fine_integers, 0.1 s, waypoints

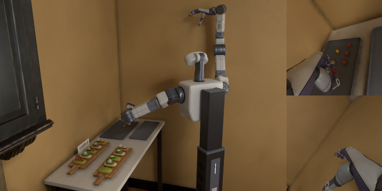R 376 -179 955, 58 37 -72, 63 36 69, 96, tips 15 -12 123, 21 106 124, 4 106 125, -13 107 122, -28 104 102. L 618 363 47, 1 0 -100, -100 -5 -1, 3, tips 18 -33 106, 18 -59 108, 7 -44 65, -10 -41 59, -21 -40 53. Base. Camera -1402 1080 871, 89 -39 -25, -41 -91 -2
37629,-17889,95521,13052,22909,9338,9600,1494,-1205,12306,2112,10564,12424,395,10632,12533,-1255,10668,12163,-2812,10437,10222,61774,36310,4716,-22784,21584,-93,321,1807,-3315,10601,1842,-5871,10817,669,-4399,6531,-978,-4079,5882,-2125,-3993,5301,0,0,0

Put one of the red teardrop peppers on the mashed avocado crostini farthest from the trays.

37628,-17909,95495,13109,22929,9318,9600,1492,-1200,12307,2112,10562,12425,393,10631,12533,-1256,10666,12164,-2813,10435,10223,58820,38220,8963,-22799,21631,68,0,1815,-3539,10477,1923,-5389,10593,669,-4498,6471,-979,-4160,5803,-2115,-4094,5228,-14,-22,-4
